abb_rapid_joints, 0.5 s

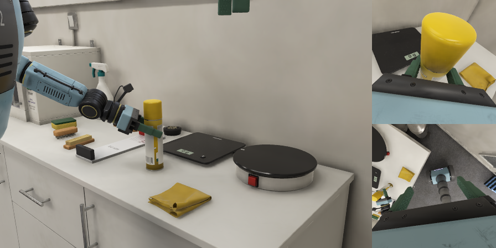R joints 119 4 -92 75 -62 97 -108, 420 37 459, 0 0 -100, 0 -100 0, 110. L joints 112 128 -146 110 30 4 29, 296 551 123, 90 2 -43, 2 -100 -1, 56. Torso joints 443. Camera 325 -475 432, 5 96 -27, 100 -6 -1
T_ROB_R: MoveAbsJ [118.8,4.3,-92.2,75.1,-62.2,97.2,-108.0], vmax, fine, tool0;
T_ROB_R: g_MoveTo 110.0;
T_ROB_L: MoveAbsJ [111.9,128.1,-145.6,109.9,30.2,4.3,29.0], vmax, fine, tool0;
T_ROB_L: g_MoveTo 56.4;
Set_torso [442.6];

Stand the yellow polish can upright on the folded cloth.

T_ROB_R: MoveAbsJ [118.8,4.4,-92.2,75.2,-62.2,97.2,-108.0], vmax, fine, tool0;
T_ROB_L: MoveAbsJ [102.6,128.0,-134.2,117.5,32.6,0.5,31.8], vmax, fine, tool0;
T_ROB_L: g_MoveTo 46.4;
